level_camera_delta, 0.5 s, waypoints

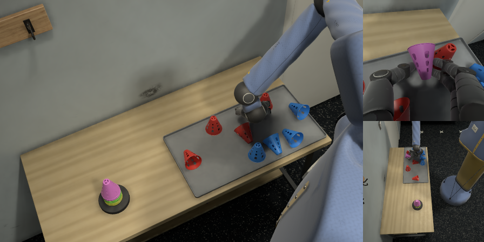R 192 1516 1173, 7 74 66, 99 -11 2, 39, tips 0 -31 176, 15 31 178, -15 30 177. Base. Camera 1570, -6 80 59, 100 8 0

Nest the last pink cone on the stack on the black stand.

R500434501500500500484t500509498i500492498m500495499 B500500500
